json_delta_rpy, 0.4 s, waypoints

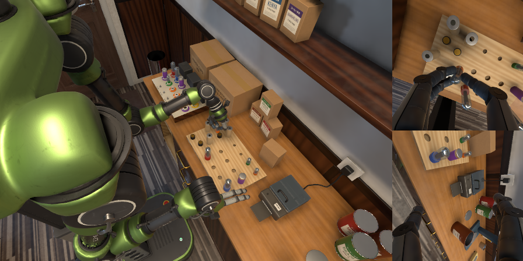R 362 -248 206, 68 -7 -73, 73 -8 68, 126, tips 0 -75 146, 12 74 147, -12 74 147. L 524 115 152, 8 7 -99, 34 -94 -3, 8, tips 0 14 143, 12 -10 146, -12 -13 145. Base. Camera 160 -416 996, 25 53 -81, 90 -44 -2

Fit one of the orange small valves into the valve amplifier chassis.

{"right": {"position": {"x": 0.1, "y": -0.1, "z": -0.1}, "index": {"index_x": 0.0, "index_y": -0.1, "index_z": 0.0}, "middle": {"middle_x": 0.0, "middle_y": -0.1, "middle_z": 0.0}}, "left": {"position": {"x": -19.2, "y": 38.1, "z": 10.9}, "rotation": {"roll": 3.8, "pitch": -6.6, "yaw": -19.4}, "grip": 0.00, "thumb": {"thumb_x": 0.0, "thumb_y": -17.0, "thumb_z": -7.0}, "index": {"index_x": 0.0, "index_y": 18.0, "index_z": -9.0}, "middle": {"middle_x": 0.0, "middle_y": 15.0, "middle_z": -6.0}}, "base": {"forward": 0.1, "left": 0.1, "turn_left": 0.0}}
